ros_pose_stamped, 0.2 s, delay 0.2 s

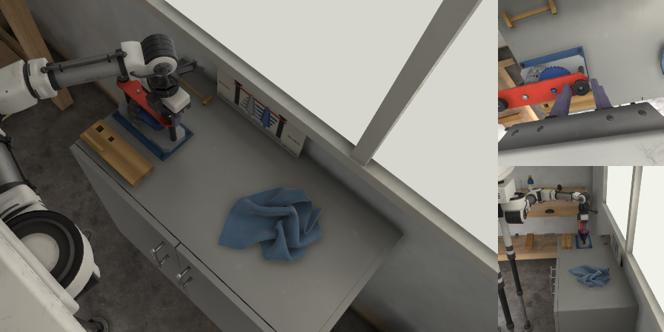R 639 194 144, 0 0 -100, 0 -100 0, 37. Base. Camera 292 -294 1081, 37 25 -90, 67 -73 7
pose: {position: {x: 0.6386, y: 0.1936, z: 0.1437}, orientation: {x: -1.000, y: -0.002, z: -0.002, w: 0.000}}
gripper: {position: 0.0375}
base: {forward: 0.0000, left: 0.0000, turn_left: 0.000}

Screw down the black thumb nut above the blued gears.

pose: {position: {x: 0.6386, y: 0.1935, z: 0.1431}, orientation: {x: -0.907, y: -0.421, z: -0.001, w: 0.001}}
